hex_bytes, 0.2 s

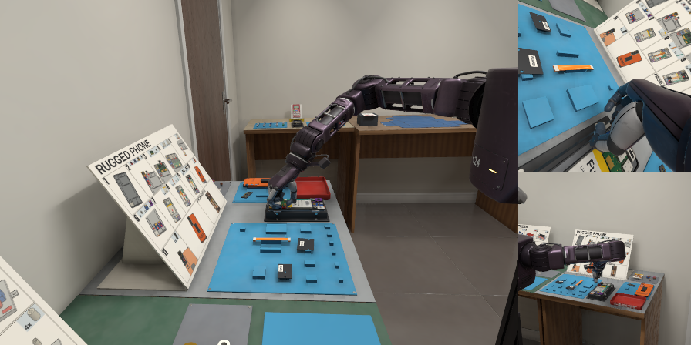R 50 368 770, 0 100 -1, -90 -1 -44, 11, tips 15 23 90, 14 56 91, 5 36 62, -8 34 56, -18 33 50. Base. Camera 411, -1 32 95, 100 4 0

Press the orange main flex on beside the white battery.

8628D98057F17FD637DB0800800800800800800800800800800800800800800800800800800
